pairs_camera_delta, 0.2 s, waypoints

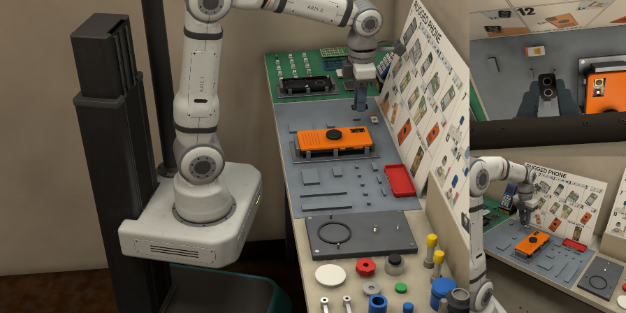R 308 -131 1750, 5 83 55, 4 55 -83, 23. Camera 930, -6 -84 -55

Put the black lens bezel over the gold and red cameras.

position x=-10 y=+26 z=-40 rotation rx=-0.7 ry=-0.3 rz=-0.4 grip=-6
